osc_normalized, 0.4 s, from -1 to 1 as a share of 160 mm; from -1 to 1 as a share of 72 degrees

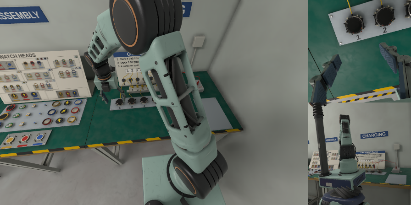R 444 314 117, 1 0 -100, 0 -100 0, 90. Base. Camera -6 127 651, 60 -7 -79, -11 -99 0

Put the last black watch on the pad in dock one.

[-0.386, -0.001, 0.241, 0.000, 0.000, 0.000, -0.30, 0.000, 0.000, 0.000]
